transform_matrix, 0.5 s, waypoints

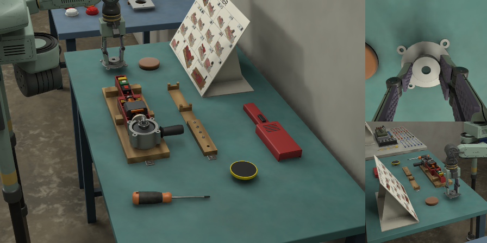R 507 303 51, 0 0 -100, -100 0 0, 43. Base. Camera 178 -1494 974, 26 79 -55, 95 -30 3
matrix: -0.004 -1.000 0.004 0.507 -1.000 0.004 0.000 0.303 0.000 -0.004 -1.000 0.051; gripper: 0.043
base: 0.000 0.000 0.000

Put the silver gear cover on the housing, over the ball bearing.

matrix: -0.057 -0.998 0.001 0.503 -0.998 0.057 -0.002 0.129 0.002 -0.001 -1.000 0.132; gripper: 0.030
